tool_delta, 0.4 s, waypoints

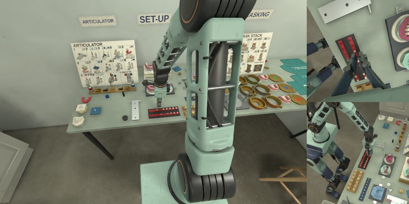R 34 618 461, 0 100 0, -2 0 100, 9. Base. Camera 675, 0 79 61, 100 0 0

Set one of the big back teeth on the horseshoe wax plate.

R528576467500500565498 B500500500
